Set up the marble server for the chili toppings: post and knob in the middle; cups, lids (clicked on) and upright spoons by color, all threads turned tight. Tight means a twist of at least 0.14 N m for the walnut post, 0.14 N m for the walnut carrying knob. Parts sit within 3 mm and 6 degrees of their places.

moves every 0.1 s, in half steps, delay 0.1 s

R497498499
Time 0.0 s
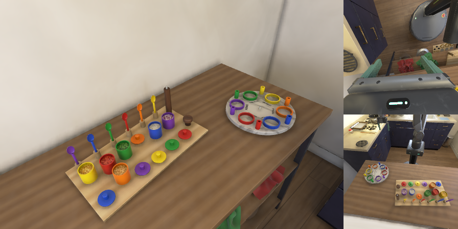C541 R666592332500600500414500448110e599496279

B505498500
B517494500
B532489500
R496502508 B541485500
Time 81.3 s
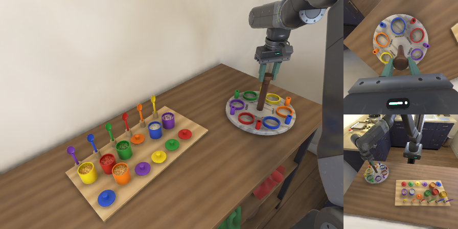C541 R590618431500600500400500496038e575518349

R501498497499602498500
R501498497499602498500
R499498496499604498500
R499498496499604498500
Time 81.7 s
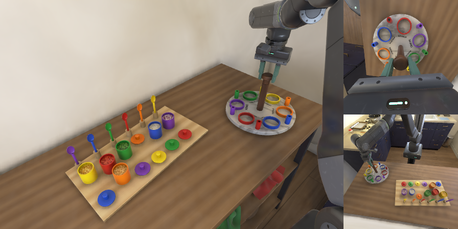C541 R590618431500600500426500567038e575518349

R499498496499602498500
R499498496499602498500
R499498496499602498500
R499498496499602498500
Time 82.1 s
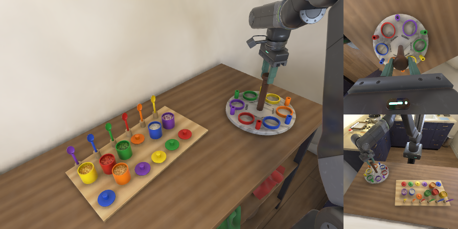C541 R590618431500600500494500600038e575518349

R499498496500602500500
R499498496500602500500
R501498497498602501500
R501498497498602501500
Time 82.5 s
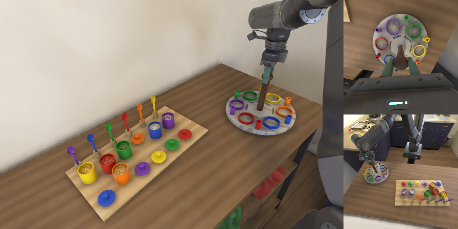C541 R590618431500600500565500576038e575518349

R499498496500598500500
R499498496500570500500
R499498496500538500512
R499498496500516500500
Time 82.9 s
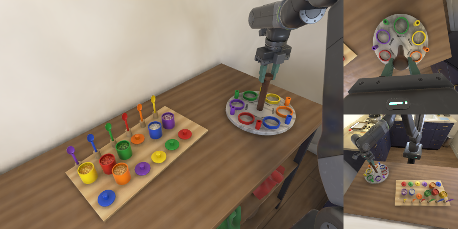C541 R590618431500600500597500525038e575518349

hold
hold
hold
hold
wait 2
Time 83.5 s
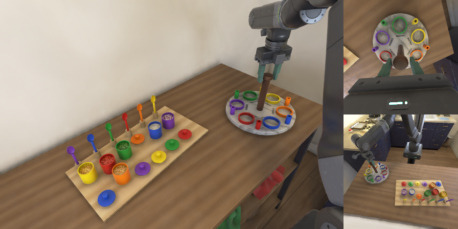C541 R590618431500600500598500521050e575518349

R499498498
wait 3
R499496498500456500500
R499496498500414500500
R498498497500398500500
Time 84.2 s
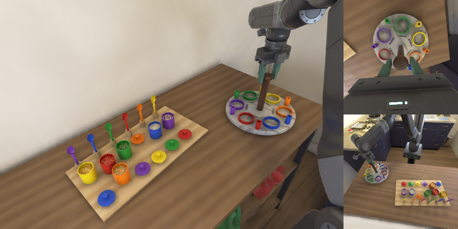C541 R590618431500600500591500542050e575518349

R499500496500398500500
R501498497500398500500
R499498498500396500500
R499498498500396500500
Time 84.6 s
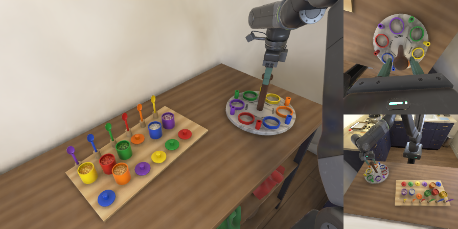C541 R590618431500600500535500594050e575518349

R499498496500398500500
R499498496500398500500
R499498498500396500500
R499498498500396500500
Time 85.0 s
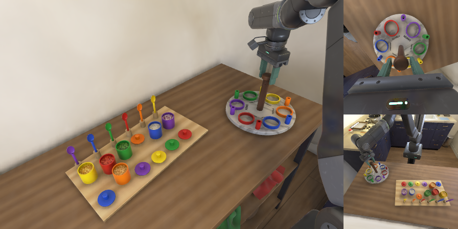C541 R590618431500600500459500591050e575518349

R501498497500398500500
R501498497500398500500
R499498498500396500500
R498498497500396500500
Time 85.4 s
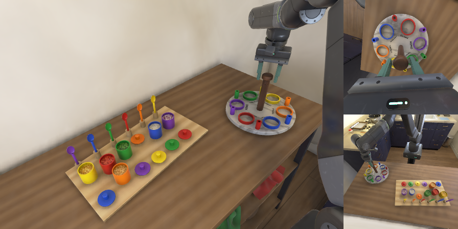C541 R590618431500600500407500536050e575518349

R499498496500398500500
R501498497500398500500
R499498498500396500500
R499498498500396500500
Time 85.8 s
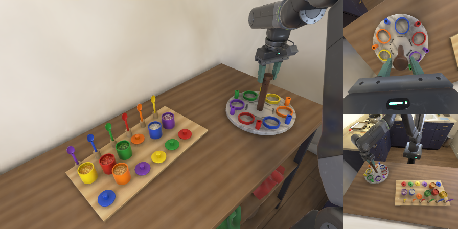C541 R590618431500600500408500460050e575518349

R499498496500398500500
R499498496500398500500
R501498497500398500500
R499498498500396500500
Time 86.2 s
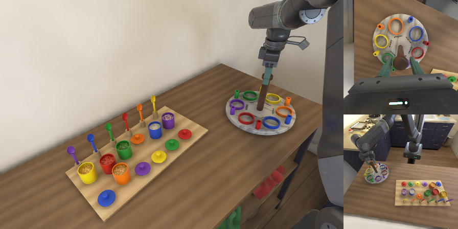C541 R590618431500600500463500407050e575518349

R499498498500396500500
R498498497500398500500
R499498496500404500500
R501498497501430502500
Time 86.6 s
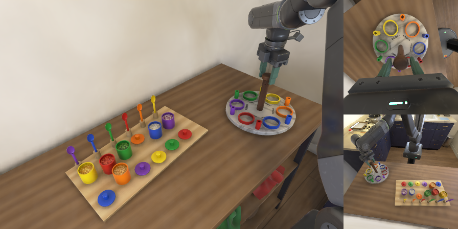C541 R589618431500600499539499408050e575518350

R501496497501462502500
R501496497500484500500
R498498497
hold
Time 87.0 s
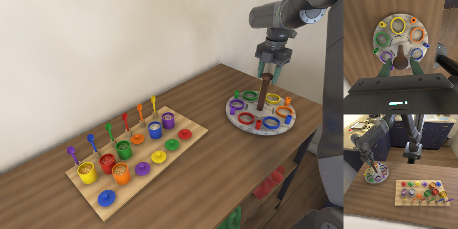C541 R590618431500600500562500421050e575518349

R501498497502502499482
R501498497
R498498497500500500500
R499498498
